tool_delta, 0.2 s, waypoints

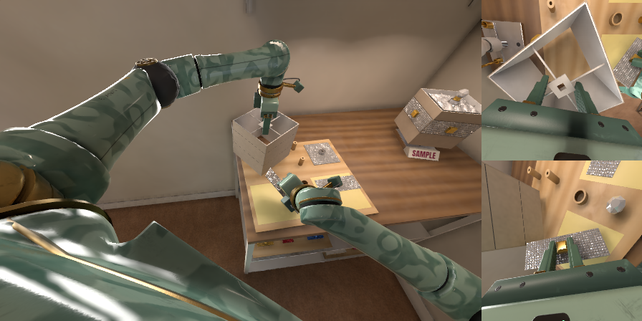R 147 478 279, -4 76 65, 65 51 -56, 21. L 85 390 476, 0 100 0, -7 0 -100, 50. Base. Camera 570, 0 77 63, 100 0 0

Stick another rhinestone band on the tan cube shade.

R510494496496494528479 L500500499500500500490 B500500500
